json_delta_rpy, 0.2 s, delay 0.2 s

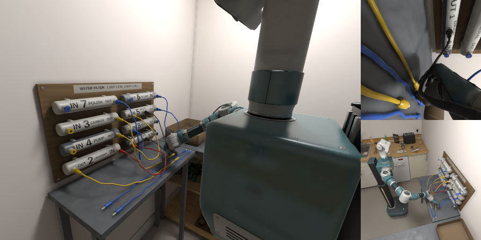R 613 -439 14, -3 -69 -72, 100 -5 0, 10, tips 15 29 124, 15 64 126, 7 43 74, -10 40 66, -21 39 59. Base. Camera 7 312 505, 58 -77 -27, -79 -61 5

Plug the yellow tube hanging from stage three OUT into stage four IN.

{"arm": {"position": {"x": 0.0, "y": 0.7, "z": -0.7}, "grip": 0.11}}
